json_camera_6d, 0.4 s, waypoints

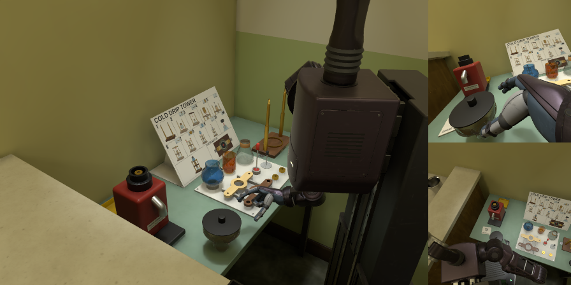R 106 203 1096, -77 63 -7, -51 -55 66, 76, tips 13 -5 104, 20 84 105, 5 84 105, -9 34 55, -18 33 49. Base. Camera 860, 0 -87 -50
{"arm": {"position": [0.106, 0.203, 1.096], "rotation": [-0.377, -0.544, -0.750, -0.511, -0.552, 0.658], "gripper": 0.076, "thumb": [0.013, -0.005, 0.104], "index": [0.020, 0.084, 0.105], "middle": [0.005, 0.084, 0.105], "ring": [-0.009, 0.034, 0.055], "little": [-0.018, 0.033, 0.049]}, "base": [0.000, 0.000, 0.000]}

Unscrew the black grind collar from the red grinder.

{"arm": {"position": [0.029, 0.155, 1.076], "rotation": [-0.116, -0.131, -0.985, -0.847, -0.504, 0.167], "gripper": 0.076, "thumb": [0.013, -0.005, 0.104], "index": [0.020, 0.084, 0.105], "middle": [0.005, 0.084, 0.105], "ring": [-0.009, 0.034, 0.055], "little": [-0.018, 0.033, 0.049]}, "base": [0.000, 0.000, 0.000]}
